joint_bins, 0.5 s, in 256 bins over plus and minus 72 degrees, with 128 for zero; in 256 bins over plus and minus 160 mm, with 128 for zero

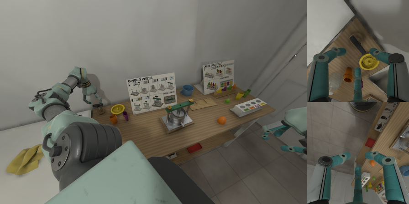R joints 93 26 -75 95 -137 131 142, 520 -102 349, 7 1 -100, 51 86 4, 42, tips 0 -29 147, 25 14 147, -24 15 146. L joints 129 112 -119 61 -139 103 -24, 145 809 154, 5 7 -100, 55 83 8, 66, tips 0 41 147, 35 -20 146, -36 -21 146. Torso joints 504. Base. Head 48 43. Camera 80 65 694, 49 54 -69, 74 -67 0

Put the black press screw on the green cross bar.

128 128 128 128 128 128 128 75 128 128 128 128 128 128 128 128 128 133 127 120 123 131 123 133 117 128 128 128 128 128 128 128 128 128 128 128 128 128 128 128
